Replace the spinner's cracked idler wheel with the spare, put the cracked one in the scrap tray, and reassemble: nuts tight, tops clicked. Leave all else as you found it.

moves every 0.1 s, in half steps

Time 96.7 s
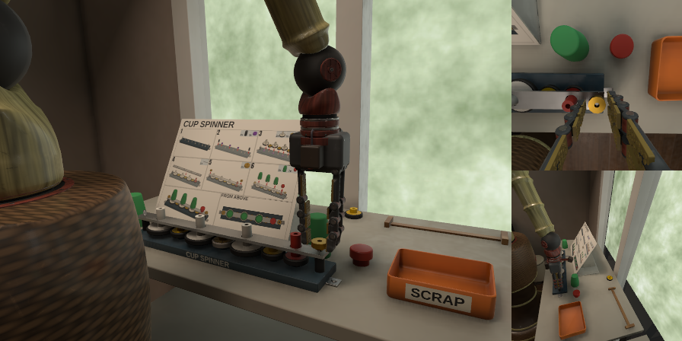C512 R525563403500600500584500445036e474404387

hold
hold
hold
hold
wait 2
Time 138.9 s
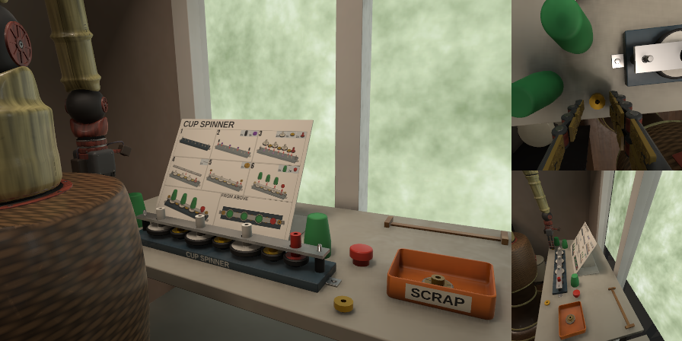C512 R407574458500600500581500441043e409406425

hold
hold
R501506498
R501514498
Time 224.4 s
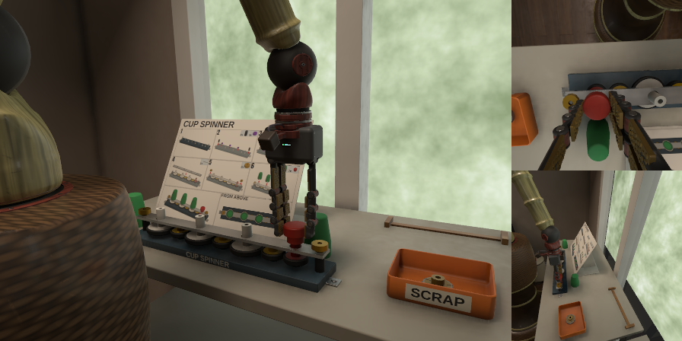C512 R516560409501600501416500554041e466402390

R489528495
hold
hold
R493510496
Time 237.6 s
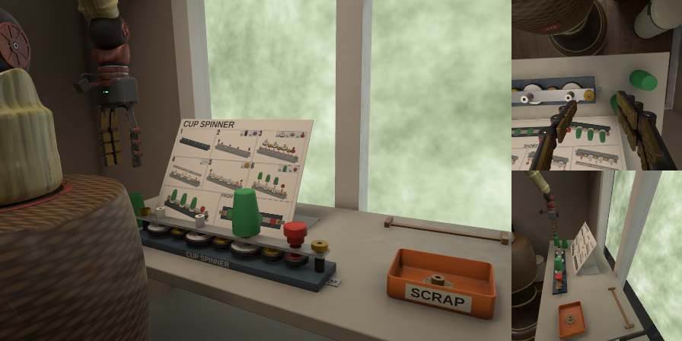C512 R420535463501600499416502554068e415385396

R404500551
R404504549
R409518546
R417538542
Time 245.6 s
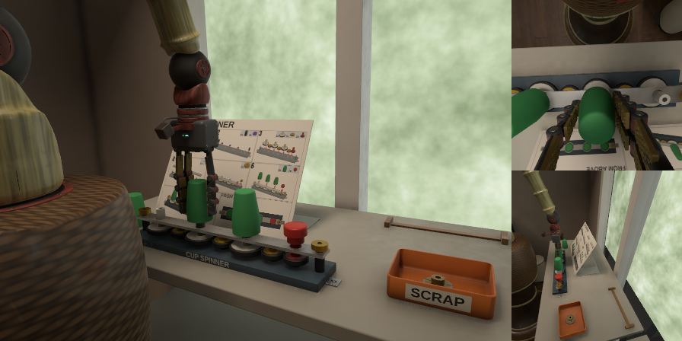C512 R468558439500600500416500554053e440395404

R499506498
R499506498
R500506500
R500508500
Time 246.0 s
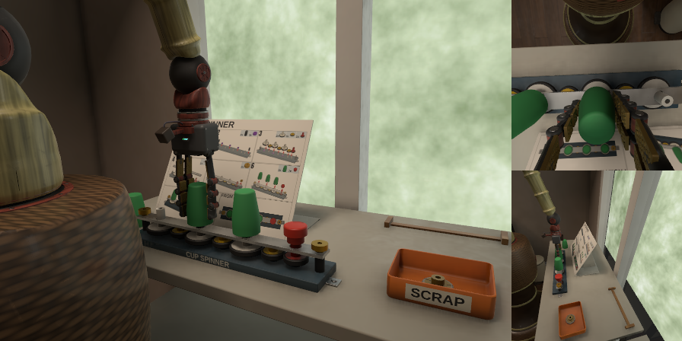C512 R468560439500600499416500554053e441396405

R499498498
hold
R501498498
hold
hold
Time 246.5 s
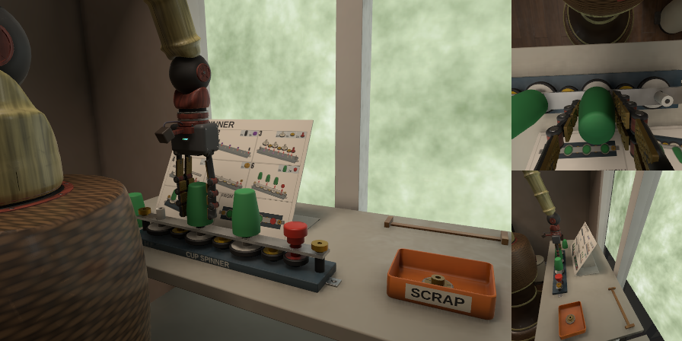C512 R468560439500600500416500554053e441396405

hold
R497506497
R497516495
R496522493
R496528493500500500500
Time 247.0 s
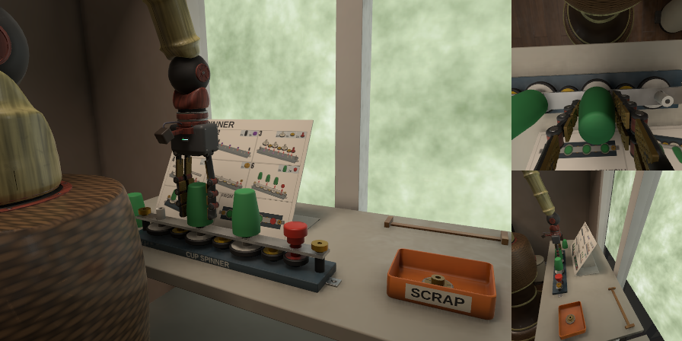C512 R468560439500600500416500554053e441397406

hold
R496526493
hold
hold
R497512495
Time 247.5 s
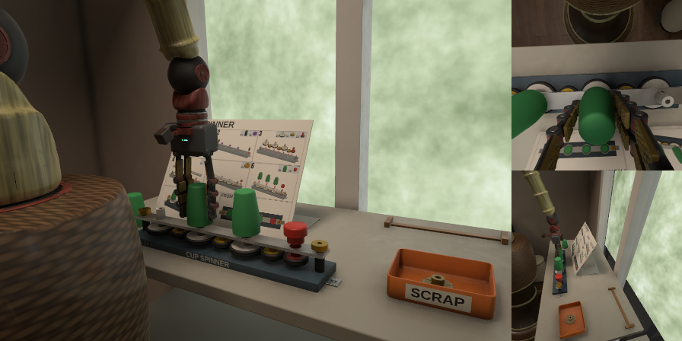C512 R467560439501600500416500554053e441397406

R499500498499500502514
R501498498
R501498498500500500500
hold
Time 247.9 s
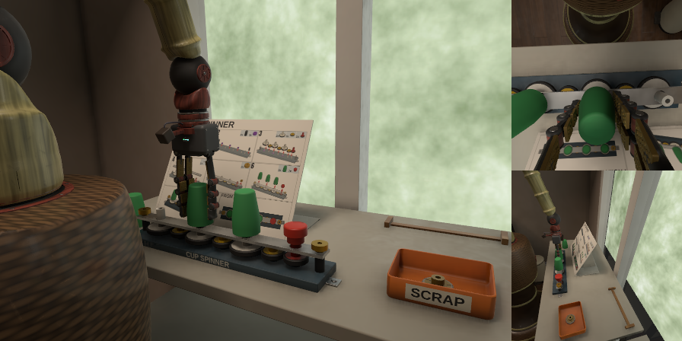C512 R468560439500600500416500554055e441397405

hold
R499496498
hold
hold
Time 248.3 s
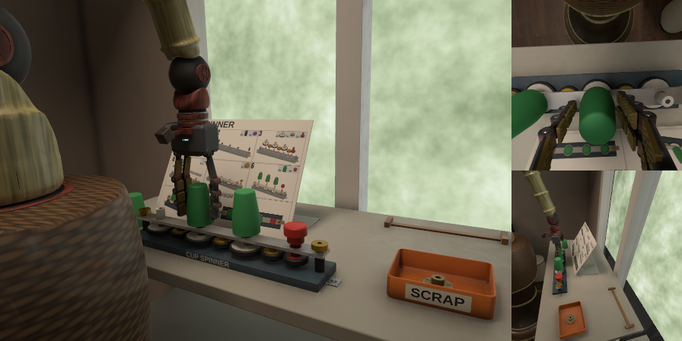C512 R468560439500600500416500554068e441396405

hold
hold
R501476498
R501448498
R499420498
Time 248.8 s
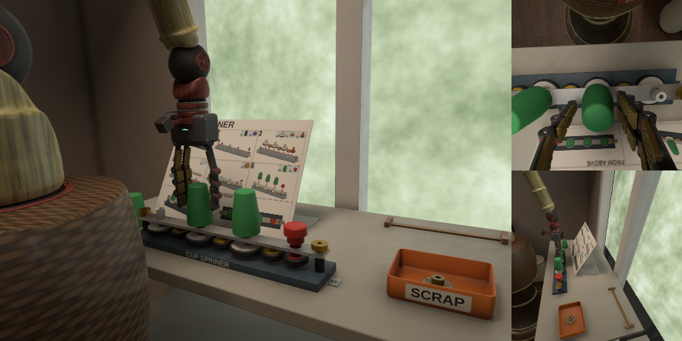C512 R468553439500600500416500554068e438393402

R494404500
R481408515
R463428533
R442460556
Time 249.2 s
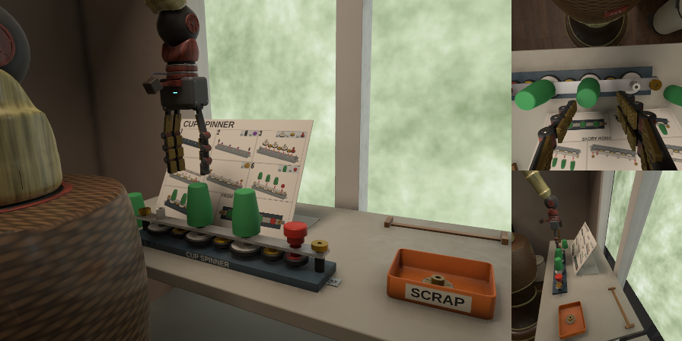C512 R462536444501600500416501554068e428385391

R427486570
R418498574
R416498571
R418498572
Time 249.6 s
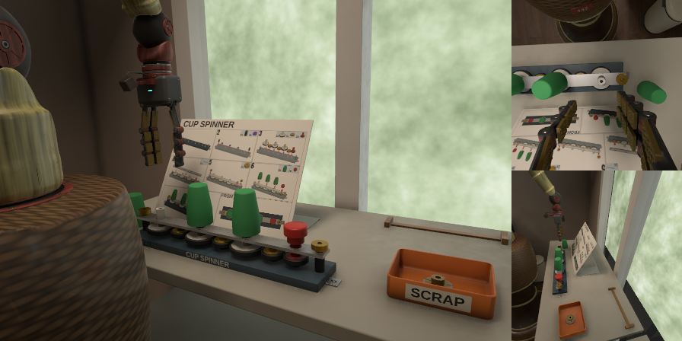C512 R445535460501600499416502554068e423386397

R418500572
R418500572
R418502572
R421518568
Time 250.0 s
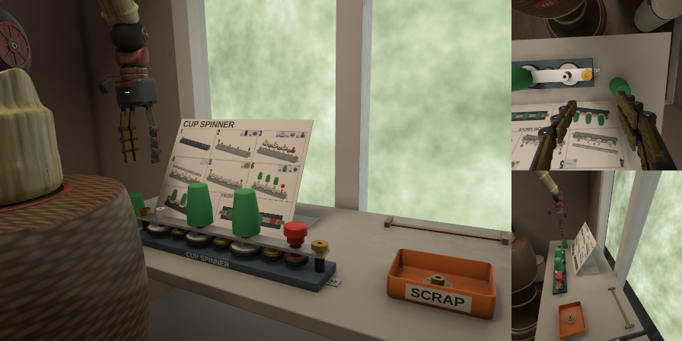C512 R428536476501600499416502554068e418388407

R429538562
R447566545
R467584528
R485578510
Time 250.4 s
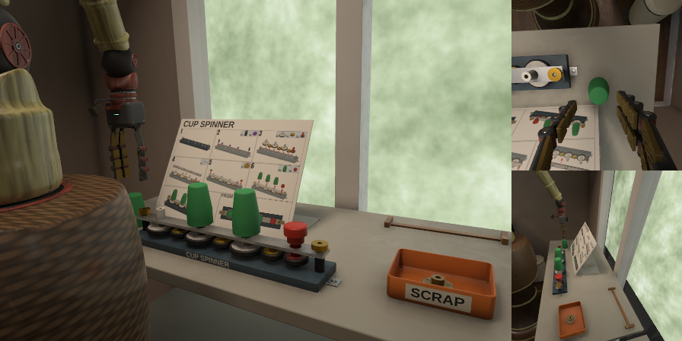C512 R418551485501600499416501554068e415396422

R496556501
R499528496
R499508496
hold
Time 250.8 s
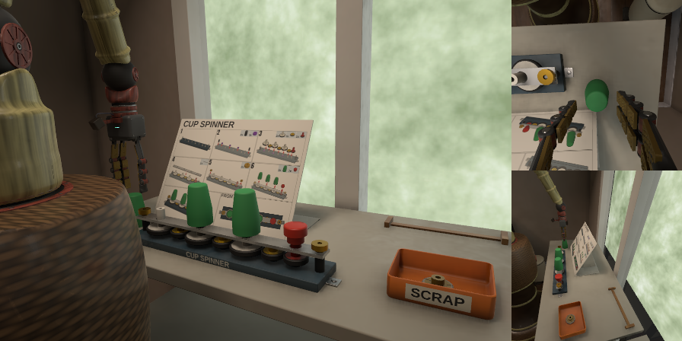C512 R417556485500600500416501554068e415400427

R501498498
R502502499
R502514499
R503532497
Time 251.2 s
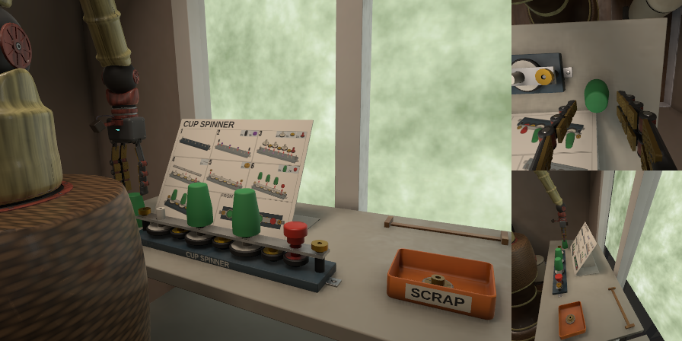C512 R418559485500600500416500554068e415401428

R501554496
R501568496
R501562496
R501548496
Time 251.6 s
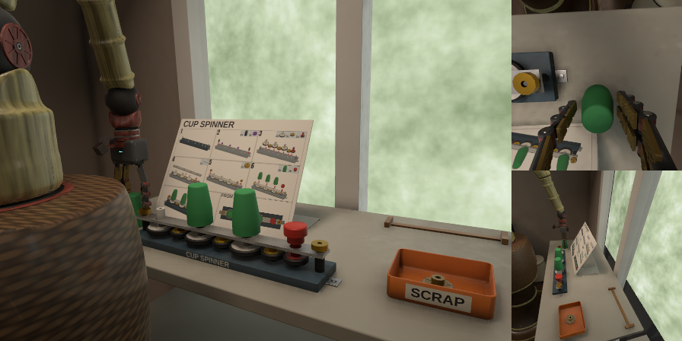C512 R418573485500600499416501554068e416410437

R501528498
R501516496
R501504498
hold
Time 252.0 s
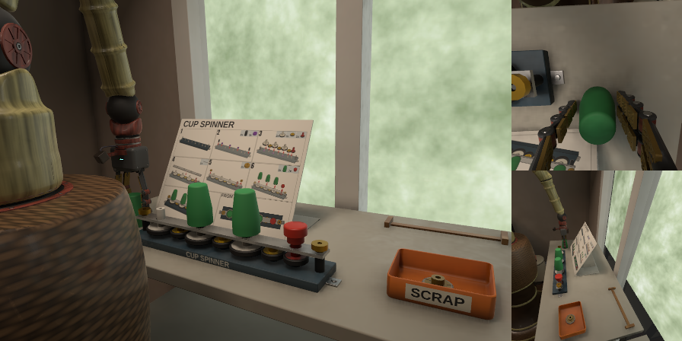C512 R418576485500600500416500554068e416413440

hold
R502498499502500501476
hold
R501496496500500500500
hold
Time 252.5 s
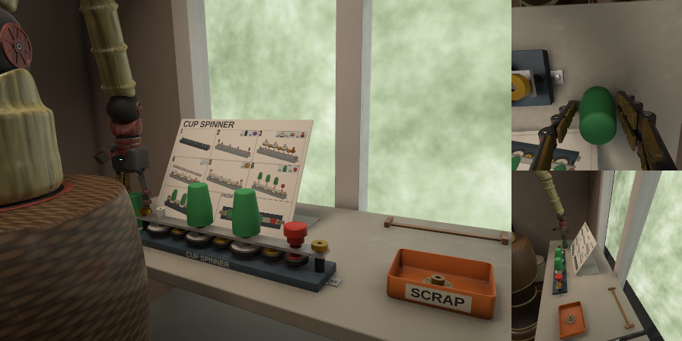C512 R418577485500600500416500554065e416413440

hold
hold
hold
hold
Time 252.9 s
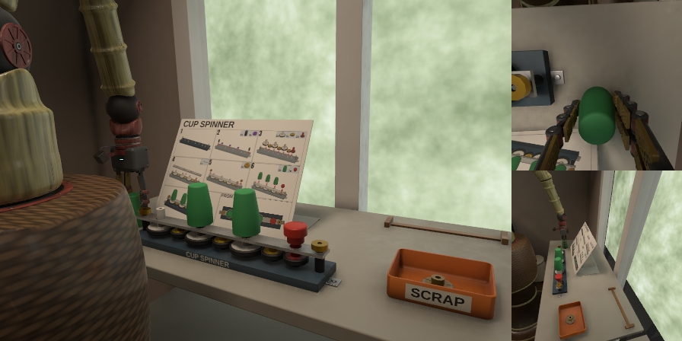C512 R418576485500600500416500554054e416413440

hold
hold
R501494498
R501478498
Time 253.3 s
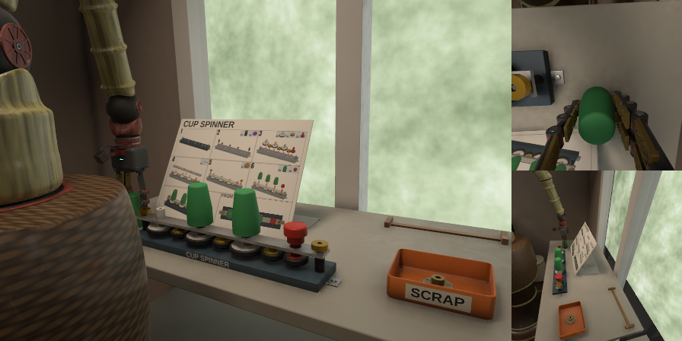C512 R418576485500600500416500554054e416413440

R501456498
R501430498
R503410497
R509402490
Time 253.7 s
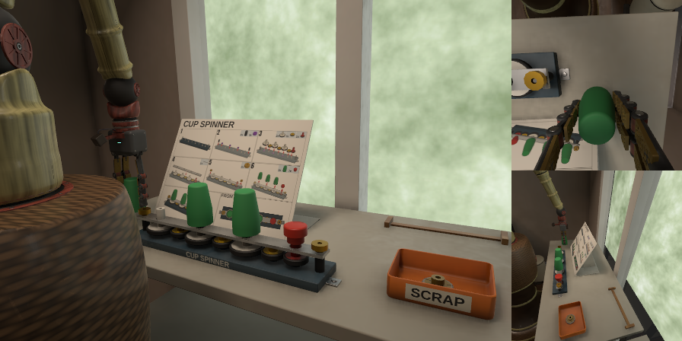C512 R418563485500600501416500554053e415404431

R519410478
R538440455
R555470433
R565490423
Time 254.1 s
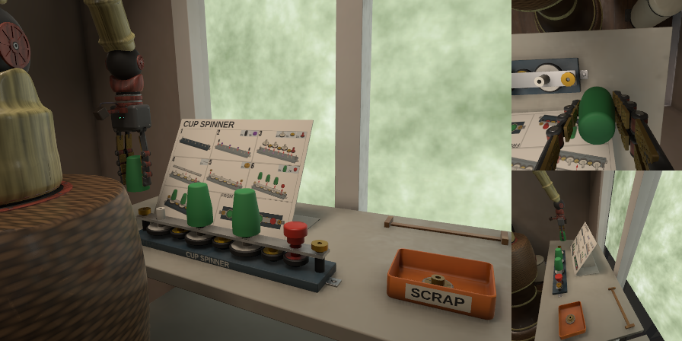C512 R425550476500600501416499554053e419395417

R565496421
R563498421
R561500426
R548514443
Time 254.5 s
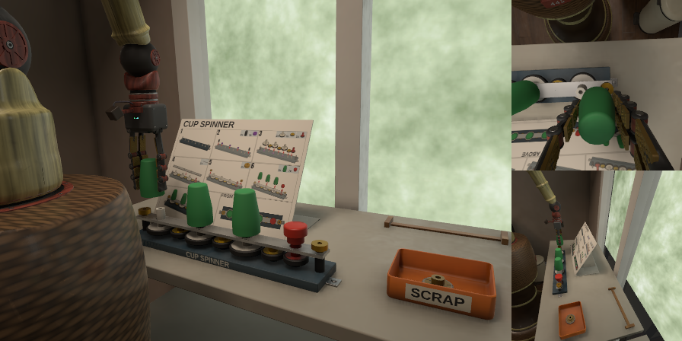C512 R439550460499600501416499554053e424391408

R530526461
R514528481
R504520493
R501508496500500500500
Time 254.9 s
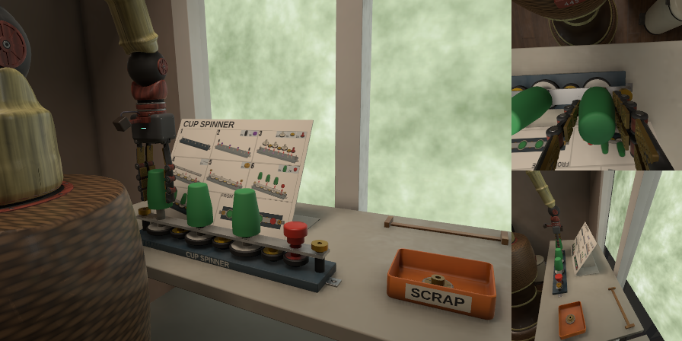C512 R443556455500600500416500554053e427394410

hold
hold
hold
hold
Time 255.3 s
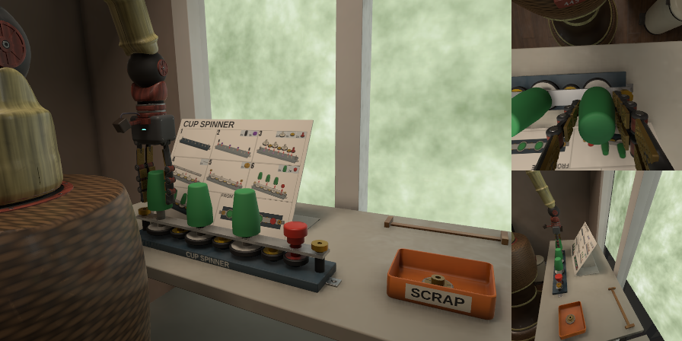C512 R443556455500600500416500554053e427394410

R500498500
R501500498
R501502498
R501506498
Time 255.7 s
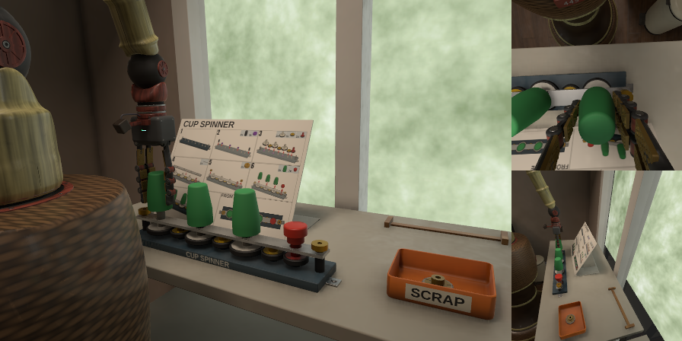C512 R442556455500600500416500554053e427394411

R501506498
R501506498
R501506498
R501508496
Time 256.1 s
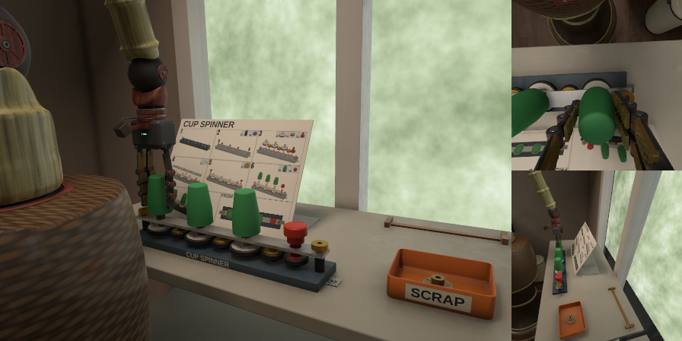C512 R442559455500600500416500554053e428396412

R501506496
R501506498
R501506498
R501496498
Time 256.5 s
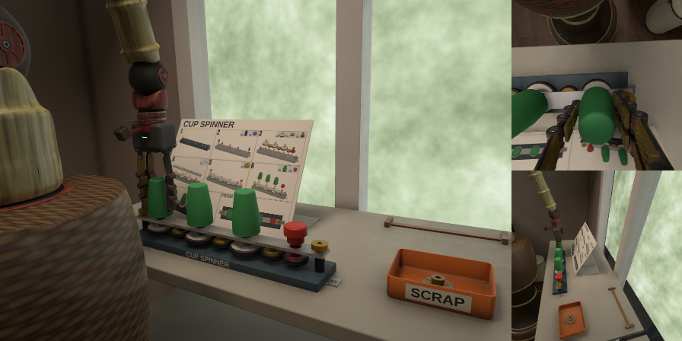C512 R442560455500600500416500554053e428397414

hold
hold
R501498496
hold
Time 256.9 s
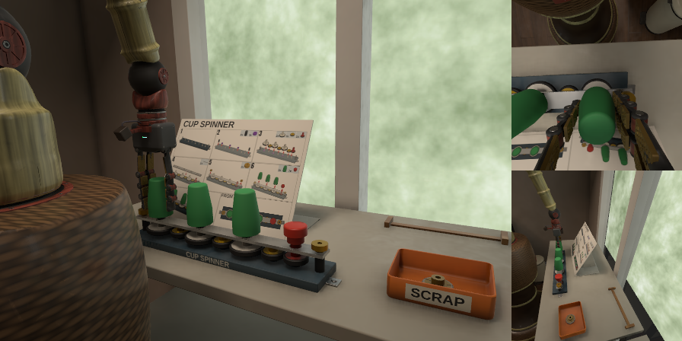C512 R442560455500600500416500554053e428396414

hold
hold
R499506496
R500516494
R498522491
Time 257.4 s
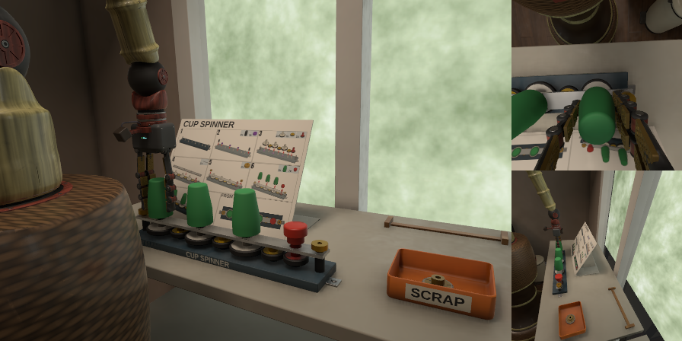C512 R442560455500600501416500554053e428397414

R498526491
hold
hold
R500512494
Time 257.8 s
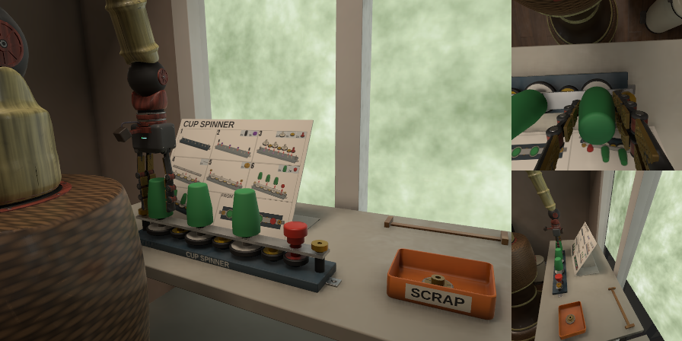C512 R442560455500600501416500554053e428397414

R501500496500500500514
R501498496
R501498496500500500500
hold
